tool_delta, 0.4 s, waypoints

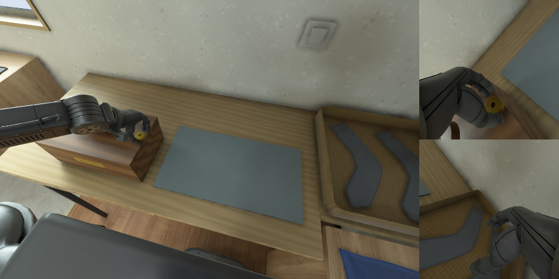R 574 405 244, 0 100 0, -1 0 100, 68, tips 12 -1 105, 20 79 106, 5 80 105, -8 34 56, -18 33 50. L -220 476 363, 0 100 0, -42 0 -91, 36, tips 12 -14 104, 20 -63 105, 5 -63 105, -8 -34 55, -18 -33 50. Base. Head 14 54. Camera 1495, 0 81 58, 100 0 0

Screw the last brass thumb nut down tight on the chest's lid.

R500500500500500500499i500499500m500499500r500500499l500500499 L500506501500500501472t503466489i499517496m500516495r500500497l501499496 B500500500 E499500
